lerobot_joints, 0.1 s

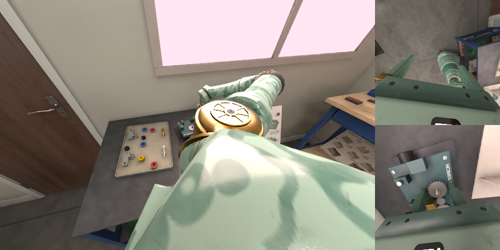R joints 96 119 -120 91 -111 73 -84, 131 -667 73, 0 1 -100, -59 81 0, 53. L joints 134 52 -111 88 158 -126 79, 466 334 424, 1 0 -100, 0 -100 0, 110. Torso joints 406. Base. Head -74 42. Camera 66 -80 599, 20 -71 -67, -96 -27 0
{"right_j1.pos": 95.9, "right_j2.pos": 119.0, "right_j3.pos": -119.7, "right_j4.pos": 91.2, "right_j5.pos": -111.2, "right_j6.pos": 72.8, "right_j7.pos": -83.7, "right_grip.pos": 48, "left_j1.pos": 133.7, "left_j2.pos": 51.7, "left_j3.pos": -111.4, "left_j4.pos": 88.2, "left_j5.pos": 157.7, "left_j6.pos": -126.2, "left_j7.pos": 78.9, "left_grip.pos": 100, "t1.pos": 405.6, "forward.pos": 0.0, "left.pos": 0.0, "turn_left.pos": 0.0, "pan.pos": -74.5, "tilt.pos": 42.4}

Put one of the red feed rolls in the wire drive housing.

{"right_j1.pos": 93.4, "right_j2.pos": 120.0, "right_j3.pos": -115.5, "right_j4.pos": 92.8, "right_j5.pos": -111.5, "right_j6.pos": 75.3, "right_j7.pos": -84.4, "right_grip.pos": 48, "left_j1.pos": 133.7, "left_j2.pos": 51.8, "left_j3.pos": -111.4, "left_j4.pos": 88.2, "left_j5.pos": 157.7, "left_j6.pos": -126.2, "left_j7.pos": 78.9, "left_grip.pos": 100, "t1.pos": 405.7, "forward.pos": 0.1, "left.pos": 0.0, "turn_left.pos": 0.0, "pan.pos": -74.5, "tilt.pos": 42.4}
